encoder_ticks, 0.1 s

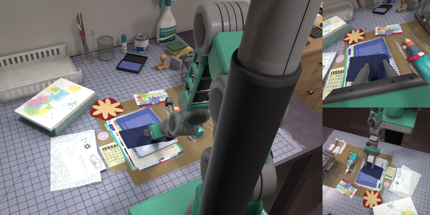R joints 16 12 41 116 -13 -31 161, 521 -59 796, 69 1 -73, 1 -100 0, 48. Torso joints 536. Camera -202 325 1624, 65 -37 -66, -46 -89 4
2225,2188,2514,3366,1901,1700,3884,48,536

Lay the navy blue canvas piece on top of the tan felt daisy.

2226,2205,2520,3351,1900,1690,3881,48,536
